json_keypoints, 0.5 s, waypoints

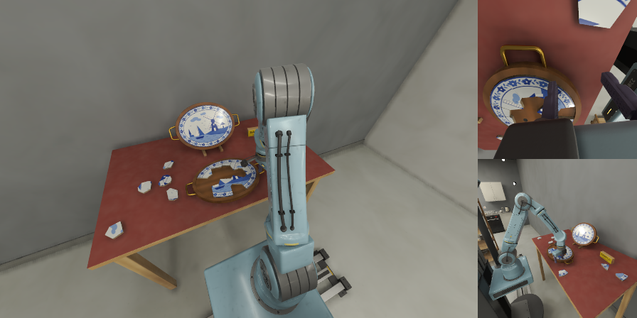R 437 -145 61, 0 0 -100, -98 -22 0, 61. Base. Camera 15 152 625, 66 -29 -70, -40 -92 0
{"arm": {"points": [437.0, -145.5, 181.3, 476.6, -136.2, 61.3, 397.4, -154.2, 61.3]}, "base": [0.0, 0.0, 0.000]}

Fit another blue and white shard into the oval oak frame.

{"arm": {"points": [407.5, -210.6, 177.3, 436.0, -239.6, 57.3, 378.8, -181.8, 57.3]}, "base": [0.0, 0.1, 0.000]}
